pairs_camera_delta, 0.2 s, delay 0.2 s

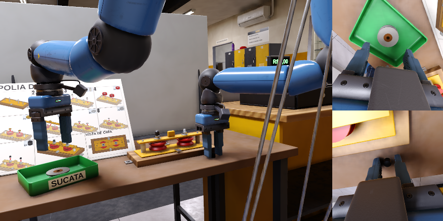R 148 131 769, 5 99 12, 91 -10 39, 29. L -291 82 639, 5 99 11, 37 -12 92, 70. Base. Camera 245, -5 -99 -12

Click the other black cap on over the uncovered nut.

R: position x=-1 y=+4 z=+0 rotation rx=+0.1 ry=+0.0 rz=+0.1 grip=-29 | L: position x=+0 y=+0 z=+0
